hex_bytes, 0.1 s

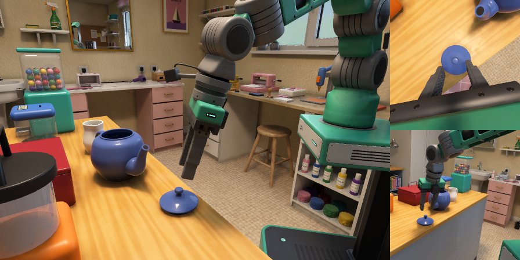R -13 226 437, -27 96 -4, -14 0 99, 46. Camera 319, 1 32 95, 100 -2 0

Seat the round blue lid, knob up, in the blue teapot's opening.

80080080080080080095D
